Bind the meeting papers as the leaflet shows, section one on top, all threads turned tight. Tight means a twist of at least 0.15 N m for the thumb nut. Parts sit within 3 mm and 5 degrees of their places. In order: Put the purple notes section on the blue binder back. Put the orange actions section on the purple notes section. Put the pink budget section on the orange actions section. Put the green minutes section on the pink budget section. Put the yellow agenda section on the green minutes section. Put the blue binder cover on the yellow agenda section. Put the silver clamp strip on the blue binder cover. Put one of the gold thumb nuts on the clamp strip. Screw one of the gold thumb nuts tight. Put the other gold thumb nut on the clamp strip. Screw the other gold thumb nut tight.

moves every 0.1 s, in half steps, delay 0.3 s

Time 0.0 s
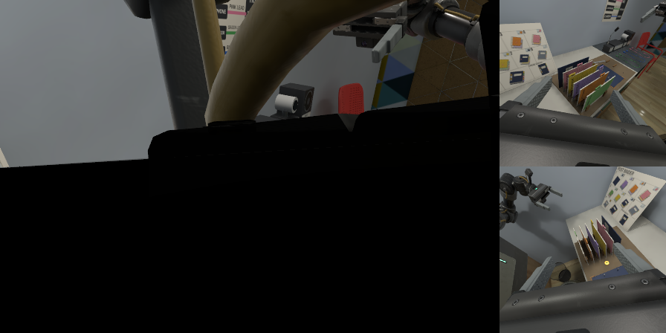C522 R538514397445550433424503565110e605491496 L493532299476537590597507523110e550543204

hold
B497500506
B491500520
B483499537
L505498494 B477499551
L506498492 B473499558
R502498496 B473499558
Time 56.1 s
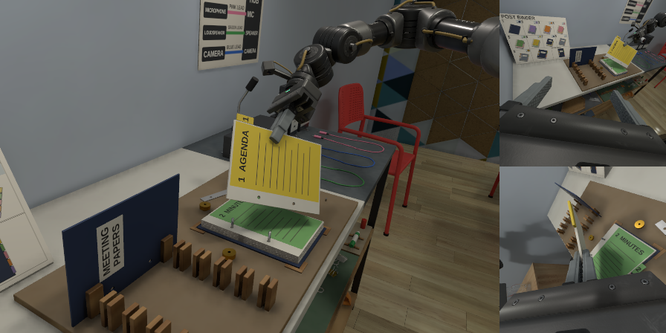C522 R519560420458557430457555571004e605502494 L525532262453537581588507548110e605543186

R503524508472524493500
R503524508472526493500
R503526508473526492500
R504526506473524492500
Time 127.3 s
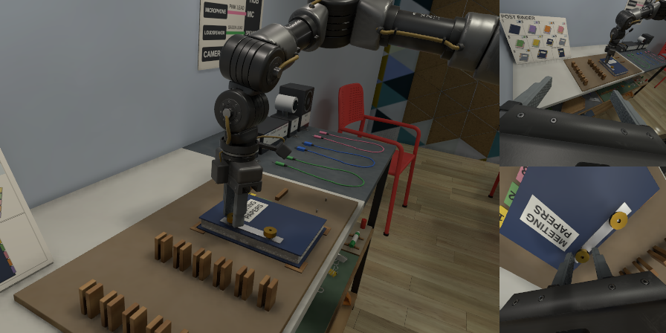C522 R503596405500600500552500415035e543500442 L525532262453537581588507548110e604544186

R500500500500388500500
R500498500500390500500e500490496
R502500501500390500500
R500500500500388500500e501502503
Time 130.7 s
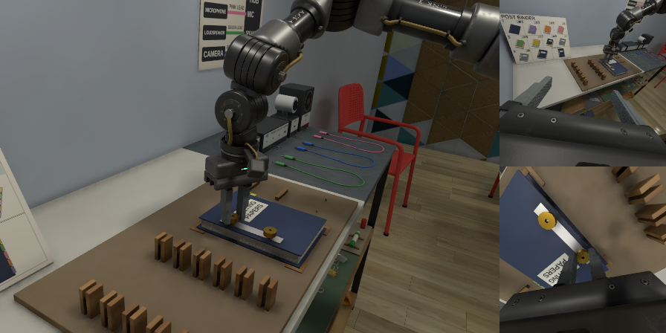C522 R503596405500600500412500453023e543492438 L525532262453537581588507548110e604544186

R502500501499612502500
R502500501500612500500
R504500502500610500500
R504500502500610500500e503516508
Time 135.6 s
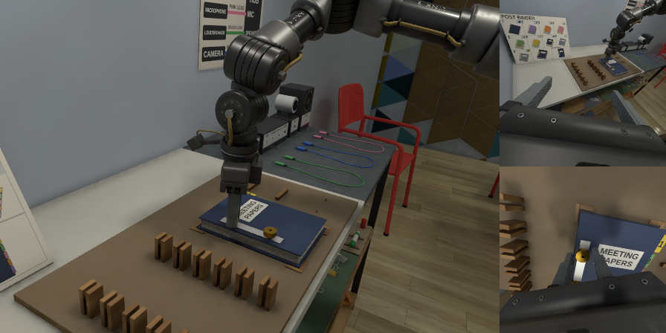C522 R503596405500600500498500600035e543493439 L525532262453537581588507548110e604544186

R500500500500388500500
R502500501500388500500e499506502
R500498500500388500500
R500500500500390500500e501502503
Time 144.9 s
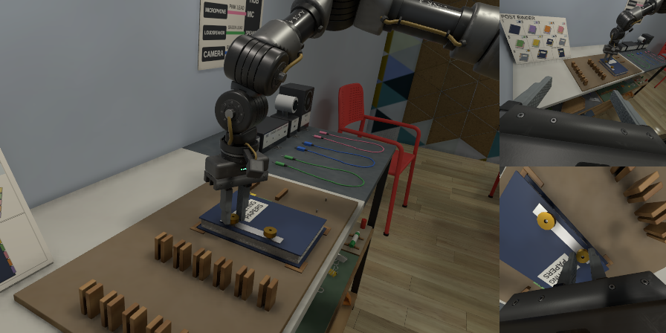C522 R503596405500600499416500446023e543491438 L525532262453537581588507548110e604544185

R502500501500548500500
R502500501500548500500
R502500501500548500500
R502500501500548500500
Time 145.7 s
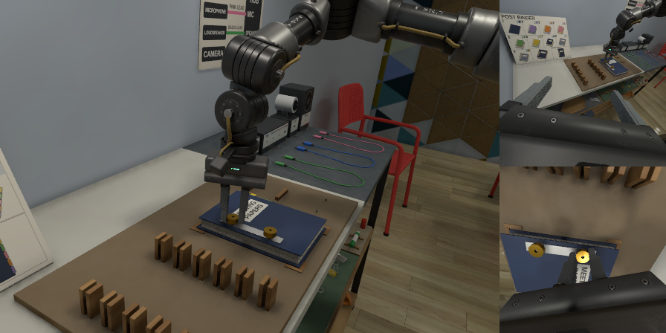C522 R503596405500600499402500517023e543496441 L525532262453537581588507548110e604544185

R502500501500524500500
R502500501500518500500
R502500501500518500500
R500500500500496500500
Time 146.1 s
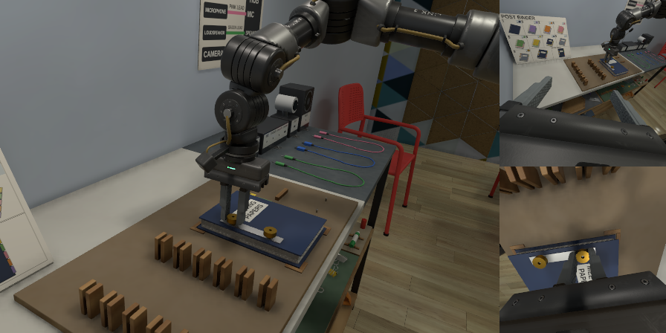C522 R503596405500600499410500544023e543498442 L525532262453537581588507548110e604544185

hold
hold
hold
hold
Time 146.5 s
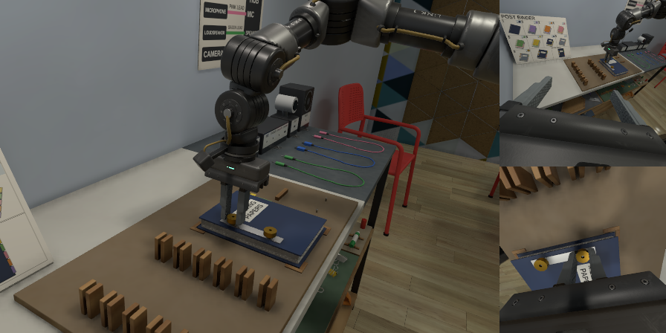C522 R503596405500600499412500548023e543499442 L525532262453537581588507548110e604544185

R500500500500532500500
R500500500500562500500
R500500500500552500500
hold
R502500501500506500500
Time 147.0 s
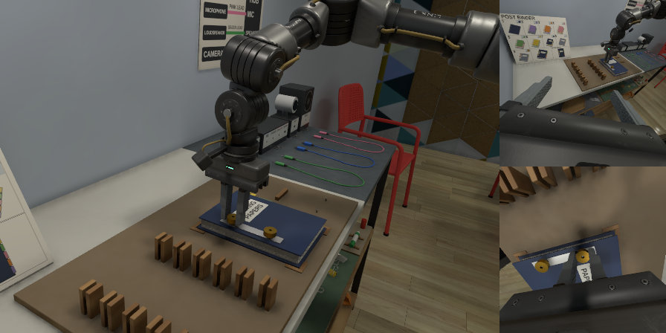C522 R503596405500600499419500559023e543499442 L525532262453537581588507548110e604544185

hold
hold
R500500500500502500513
hold
hold
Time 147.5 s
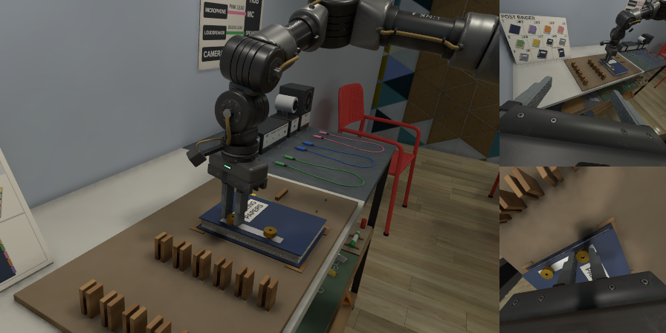C522 R503596405500600500429500571023e543500443 L525532262453537581588507548110e604544185

hold
R502488501499500502524
R504470500
R513452500500500509500
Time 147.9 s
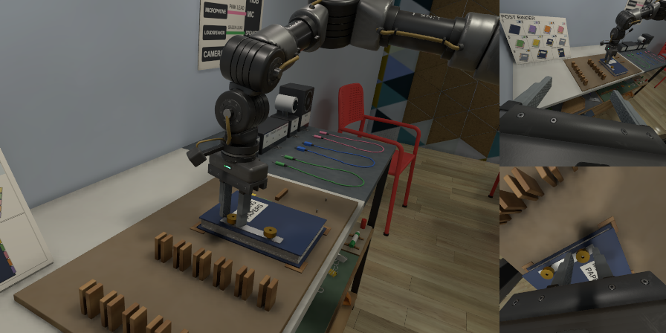C522 R503596405500600500430500571036e543501443 L525532262453537581588507548110e604544185

R527440499501500521500
R538434500502500529500
R544430501501500531500
R543432498501500531500
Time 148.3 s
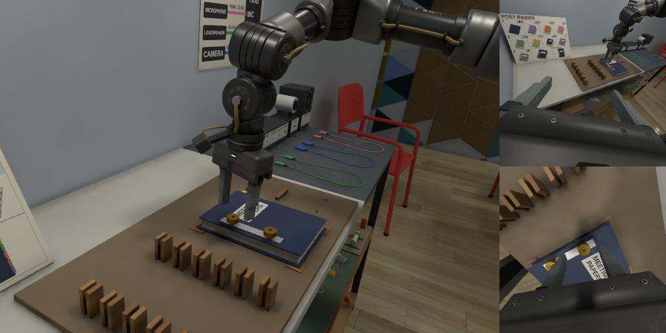C522 R505589405495600500430497571060e545497446 L525532262454537581588507548110e604544185

R540436499500500529500e535452528
R532446498500500522500
R522464500501500516500
R513482500500500509500
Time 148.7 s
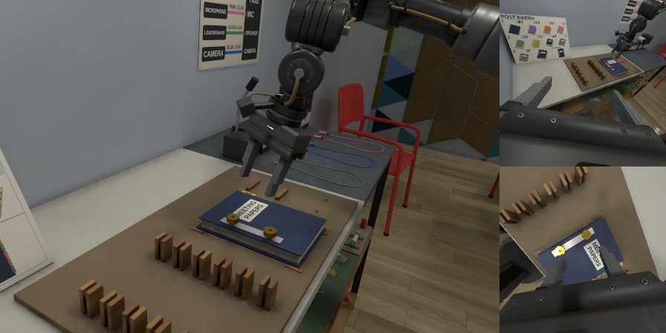C522 R514575405472596500432480571060e553488456 L525532262454537581588507548110e604544186

R504492502
hold
R500500500
hold
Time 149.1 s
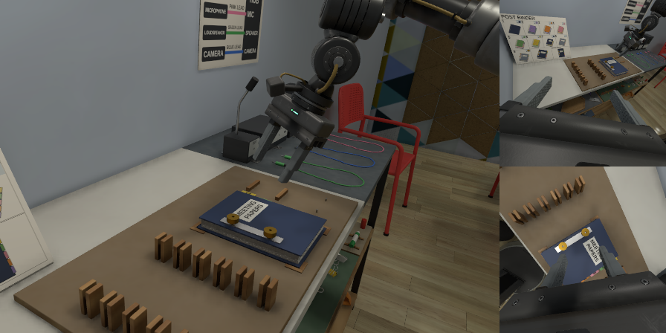C522 R518568404462592500435473571060e558481458 L525532262453537581588507548110e605544186

hold
hold
hold
hold
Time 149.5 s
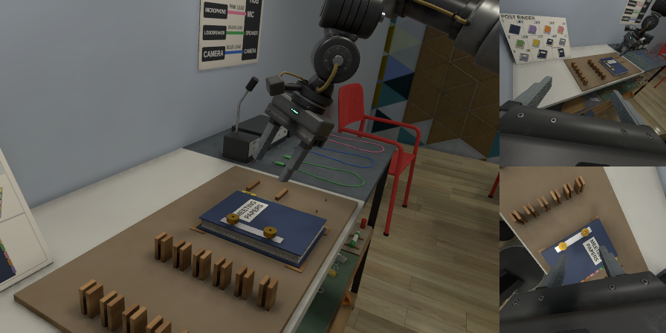C522 R518568405462593500435473571060e558481458 L525532262453537581588507548110e605544186

hold
hold
hold
hold
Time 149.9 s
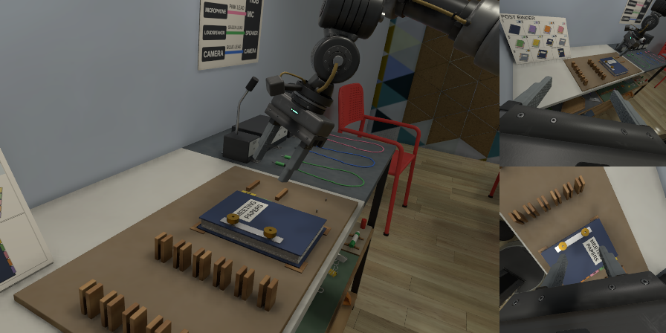C522 R518568405462593500435473571060e558481458 L525532262453537581588507548110e604544186

hold
hold
hold
hold
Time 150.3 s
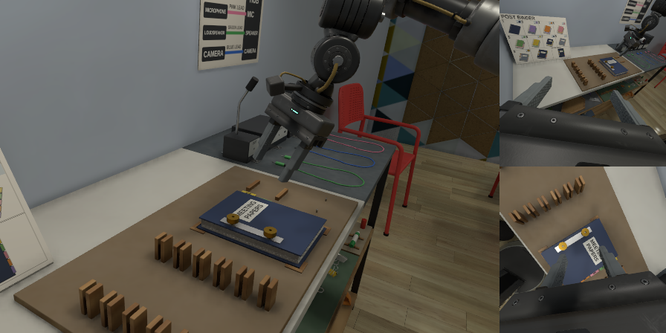C522 R518568405462593500435473571060e558481458 L525532262453537581588507548110e605544186

done
